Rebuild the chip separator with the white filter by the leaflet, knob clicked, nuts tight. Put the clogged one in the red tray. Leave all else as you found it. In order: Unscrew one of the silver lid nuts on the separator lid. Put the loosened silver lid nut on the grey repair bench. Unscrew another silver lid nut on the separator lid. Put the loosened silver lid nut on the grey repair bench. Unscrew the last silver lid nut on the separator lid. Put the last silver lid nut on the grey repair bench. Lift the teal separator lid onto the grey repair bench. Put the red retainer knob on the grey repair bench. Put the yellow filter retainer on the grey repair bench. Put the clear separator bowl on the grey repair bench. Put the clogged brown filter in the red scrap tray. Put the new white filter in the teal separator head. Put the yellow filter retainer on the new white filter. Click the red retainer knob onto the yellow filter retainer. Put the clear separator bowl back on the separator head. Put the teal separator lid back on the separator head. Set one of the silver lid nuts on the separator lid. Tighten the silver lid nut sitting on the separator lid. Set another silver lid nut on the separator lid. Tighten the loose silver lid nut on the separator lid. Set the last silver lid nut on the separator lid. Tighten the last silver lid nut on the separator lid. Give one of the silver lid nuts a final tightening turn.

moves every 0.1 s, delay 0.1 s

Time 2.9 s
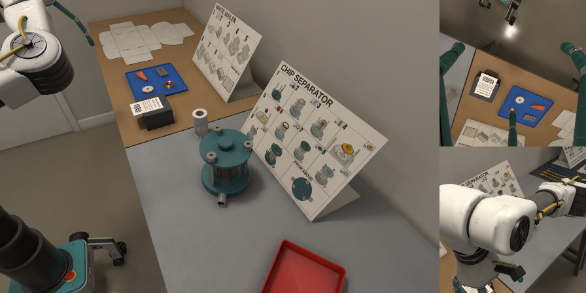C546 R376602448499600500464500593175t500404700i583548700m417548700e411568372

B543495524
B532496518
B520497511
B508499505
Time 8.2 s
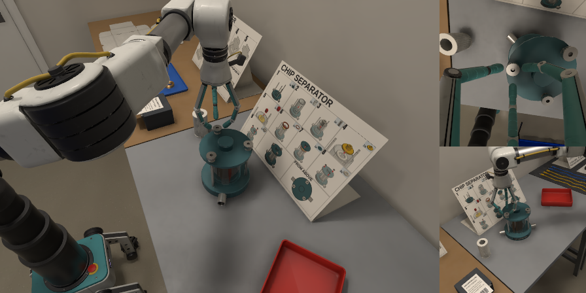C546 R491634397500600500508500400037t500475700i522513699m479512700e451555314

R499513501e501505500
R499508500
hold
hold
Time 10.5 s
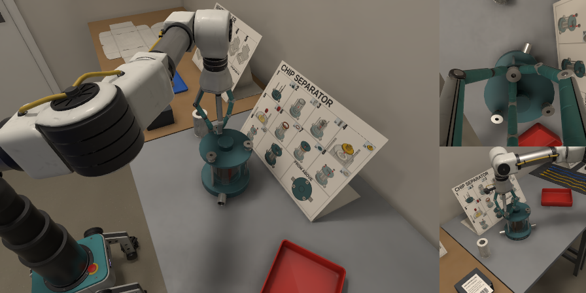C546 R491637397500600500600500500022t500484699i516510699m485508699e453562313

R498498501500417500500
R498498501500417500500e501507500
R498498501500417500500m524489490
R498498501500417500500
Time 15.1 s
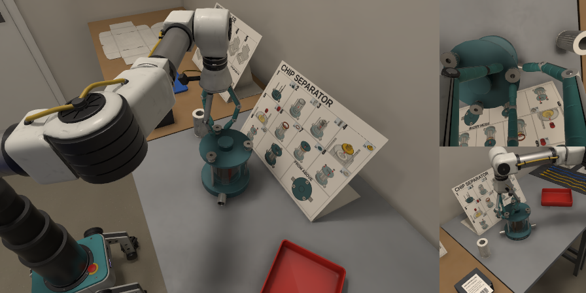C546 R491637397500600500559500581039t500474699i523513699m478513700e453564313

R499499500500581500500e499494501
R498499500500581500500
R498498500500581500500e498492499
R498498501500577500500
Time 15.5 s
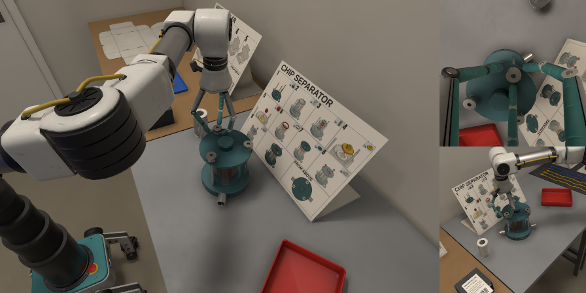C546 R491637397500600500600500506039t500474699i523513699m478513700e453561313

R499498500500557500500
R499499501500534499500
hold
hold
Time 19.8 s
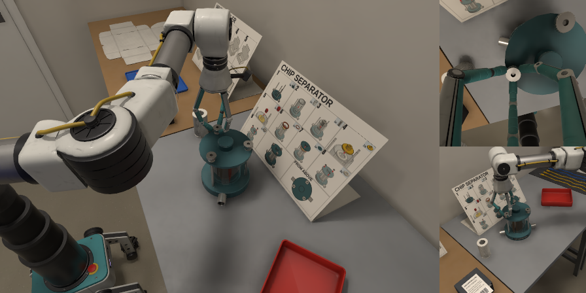C546 R491637397500600500462500407022t500483698i517508699m487508698e454570313

hold
hold
R499497500500501500500t500512496i483490493m517492493
R499497500500502500500t500504499i494497498m506497498
R498497500500504499500t500499500i501500500m499500500
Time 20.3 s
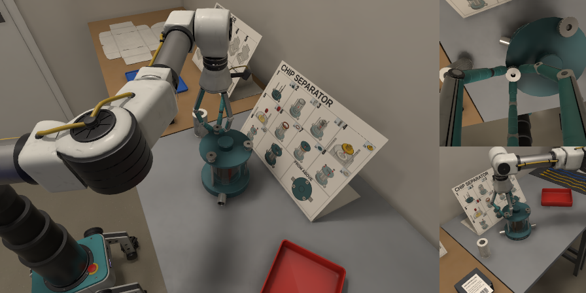C546 R491637397500600500464500407022t500482698i517509699m486508698e454570313

R498498500500509499500t500499500i501501500m499501500
R498498500500528500500t500498500i501501500m499501500
R498499500500550500500t500498500i502501500m499501500e500496502
R499499500500568500500t500496500i504502500m495503500
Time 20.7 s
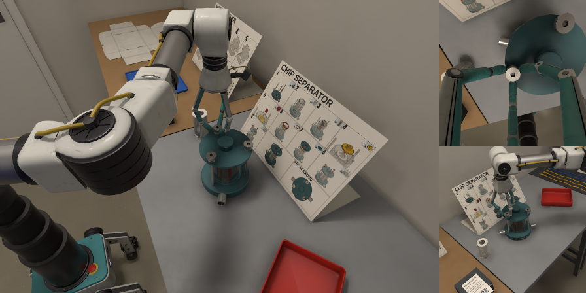C546 R491637397500600500442500418028t500479698i519510699m484510699e454570312

R498499501500577500500t500495500i504503500m494503500
R498499501500580500500e500498502
R498500500500581500500t500498501
R499499500500582500500m499501500e500494501
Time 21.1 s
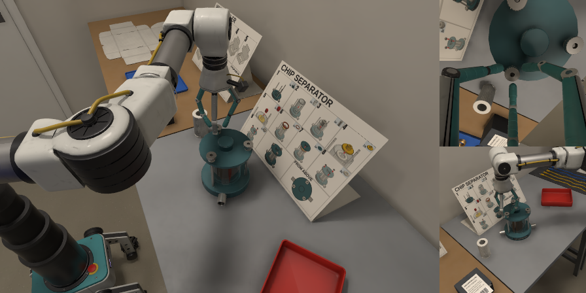C546 R491637397500600500403500477038t500474698i523513699m478513699e454569312

R498499500500582500500
R499498501500582500500
R498499501500582500500e499496501
R499499501500582500500
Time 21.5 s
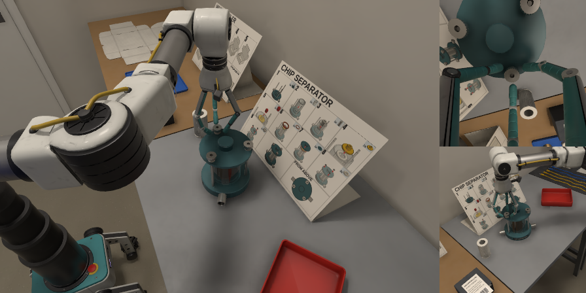C546 R491637397500600500428500569039t500474699i523513699m478513699e454567312

R498498501500582500500e499494501
R498498500500582500500
R498498500500582500500e499493501
R499499500500581500500
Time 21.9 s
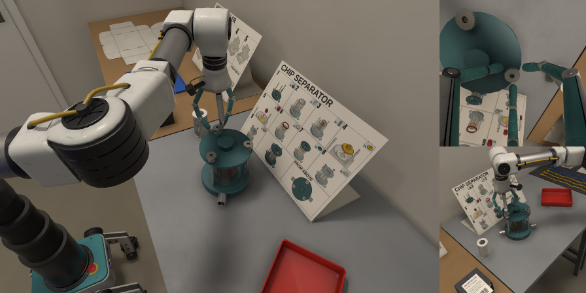C546 R491637397500600500497500600039t500474699i523513699m478514699e453565313

R499499501500581500500e499495502
R499499501500581500500
R498499500500582500500e499494501
R498498500501582500500
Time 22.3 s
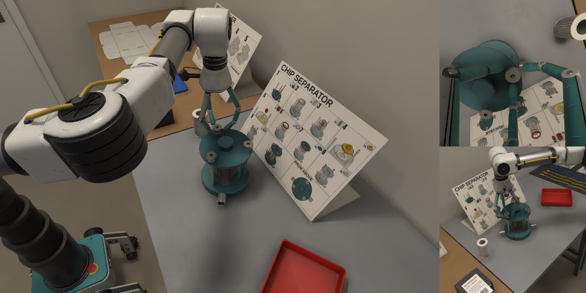C546 R491637397500600500575500566039t500474699i523513699m478514699e453563313

R498498500500582500500e498490500
R499499500500582500500
R499499501500578500500
R499499500500557500500
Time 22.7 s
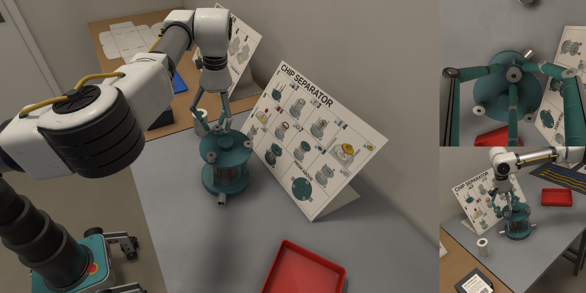C546 R491637397500600500599500484039t500474699i523513699m478514699e453560313

R499499500500533499500
hold
hold
R498498501500502500500
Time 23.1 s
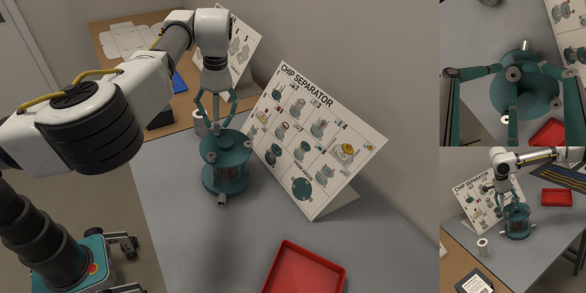C546 R491637397500600500585500448039t500474699i523513699m478514699e453560313

hold
hold
Rt500503500i498499500m501499500
Rt500505500i496498500m503498500
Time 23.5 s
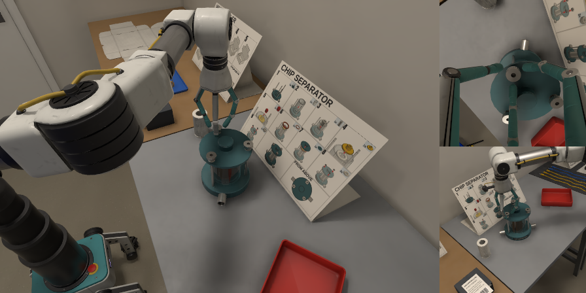C546 R491637397500600500585500447038t500475699i522513699m478513699e452560313

Rt500505500
Rt500505500i496498500m503498500
Rt500504500i497498500m503498500
Ri497498500
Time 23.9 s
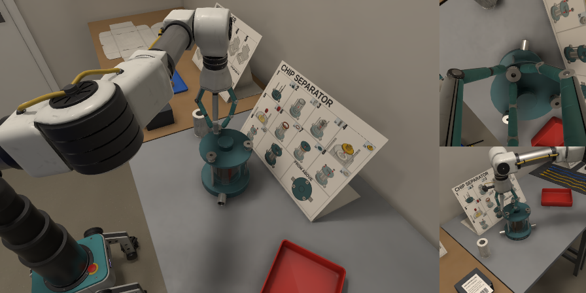C546 R491637397500600500585500447027t500481699i518510699m482511699e452560313

Ri501500500m503498500
Rt500504499i495497499m503498499
Rt500509497i489494496m509494497
Rt500513496i483491494m514492495
R498499500500496500500t500513496i483490494m515491495
R498499500500475500500e500501500
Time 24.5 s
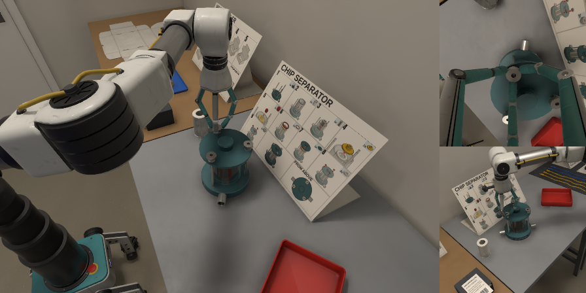C546 R491637397500600500585500447022t500484699i516509699m484509699e453560313

R499499500500451500500t500512496
R499499500500432500500m515493495
R499499500500423500500e502510500
R499499500500419500500
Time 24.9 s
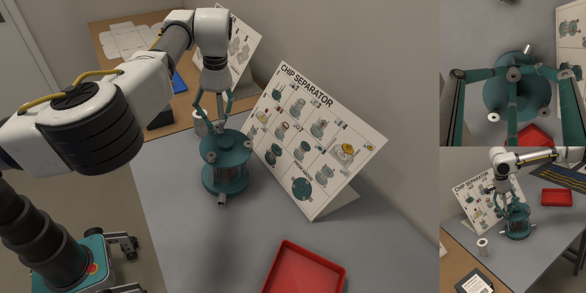C546 R491637397500600500600500494022t500484699i516510699m484509699e453562313

R498498501500418500500t500513495i483489493m518492493e501508499
R498499501500417500500t500515495i480487492m520491492
R498499501500417500500t500517494i478486491m523489491e501507500
R498498501500417500500
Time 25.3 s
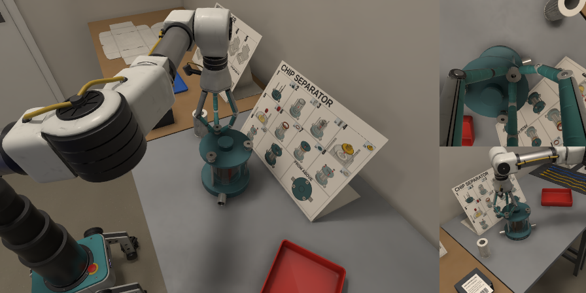C546 R491637397500600500568500573022t500484698i516510699m484509698e453564313

R498498501500417500500m523490491
R498498502500418500500
R497499502500418500500
R497498502500417500500
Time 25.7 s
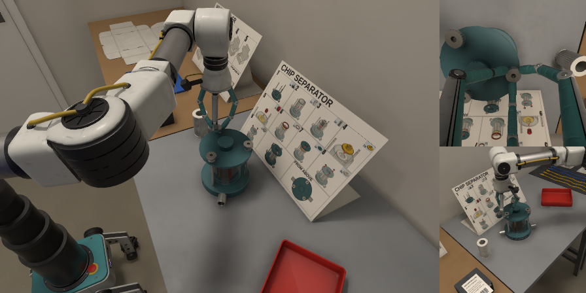C546 R491637397500600500486500599021t500484698i515509699m484509698e454567312

R497498502500417500500e501502501
R497498501500417500500
R496498501500417500500e500499499
R496499501500417500500e500502499
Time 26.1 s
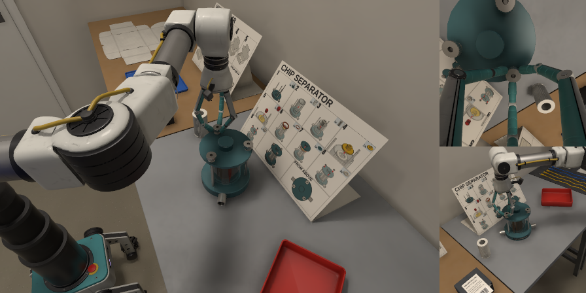C546 R491637397500600500414500551021t500484698i515509699m484508698e454568313

R496498501500417500500
R496498501500417500500
R496499500500417500500i479486491m524492491e501506501
R496499500500417500500e501506501
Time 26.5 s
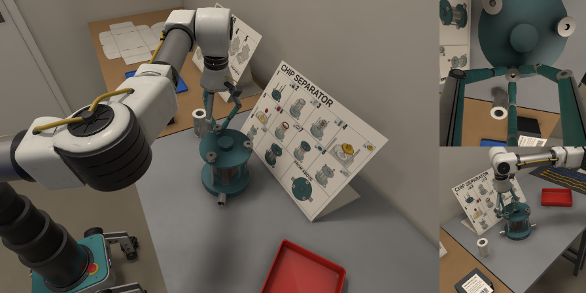C546 R491637397500600500406500465021t500483699i516509699m485508698e454569313

R497498500500422499500e501504501
R497498500500442499500
R497498499500466500500i477488491m521490492
hold
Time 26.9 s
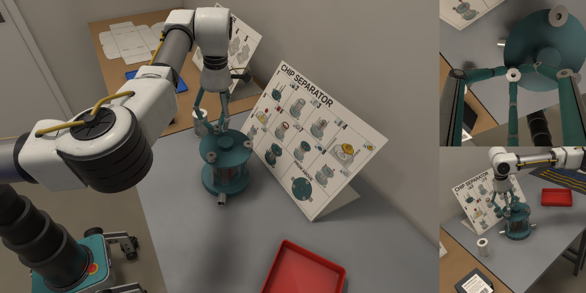C546 R491636397500600500457500410021t500484699i517508699m486509698e454570313

hold
Ri476489490
hold
Rt500513496i482492493m516492494
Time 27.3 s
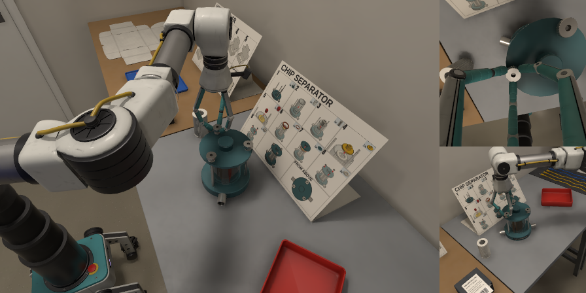C546 R491636397500600500464500407021t500483699i517508699m486509698e454570313

R498498499500502500500t500504499i494497498m505497498
R498498499500503500500t500499500i501500500m500501500
R498498500500504500500t500499500m499501500
R498499500500509500500t500499500i501501500m499501500
R498499500500529500500t500499500i502502500m498501500
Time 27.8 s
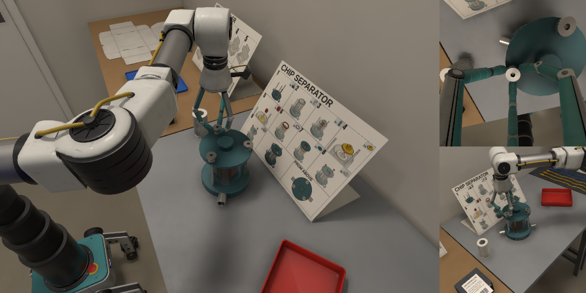C546 R491636397500600500462500408026t500481699i519508699m484509699e454570312

R498499500500551500500t500495500i505504500m495503500e500498501
R498499501500569500500t500493500i504504500
R499499501499577500500m496502501e499495501
R498499501499580500500t500498500m498501501
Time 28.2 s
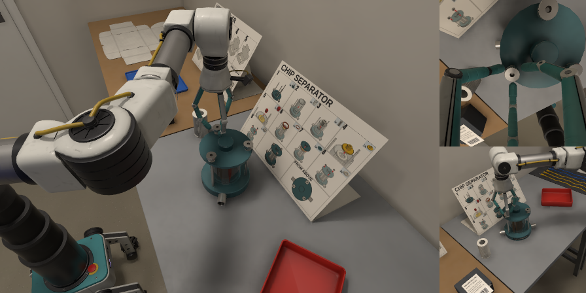C546 R491636397500600501421500439037t500474699i523512699m479512699e454569312

R499499501499581500500
R499498501500582500500m499500500e500495500
R498499500500582500500
R498499500500582500500
